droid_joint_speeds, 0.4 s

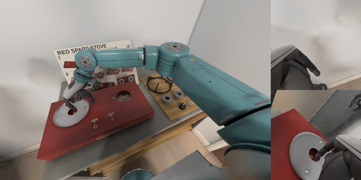R joints 104 8 -92 79 104 -56 -22, 502 99 923, 0 -4 -100, 2 100 -4, 46, tips 15 4 124, 15 88 125, 7 43 69. L joints 134 80 -110 94 77 -69 33, 543 514 1007, 0 -1 -100, -95 -31 1, 10, tips 15 -29 124, 16 -65 125, 6 -43 74. Torso joints 218. Base. Head -23 46. Camera 181 -31 1272, 64 -27 -72, -39 -92 0

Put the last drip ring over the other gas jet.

[0.27, 0.64, -0.19, 0.71, -0.34, 0.18, 0.99, 0.54, 0.000, 0.004, 0.000, 0.000, -0.006, 0.000, 0.000, 0.000, 0.005, 0.00, 0.00, 0.00, 0.00, 0.00, 0.00, 0.00, 0.89, 0.000, 0.000, 0.000, 0.000, 0.000, 0.000, 0.000, 0.000, 0.000, 0.000, 0.000, 0.000, 0.000, 0.00, 0.00]
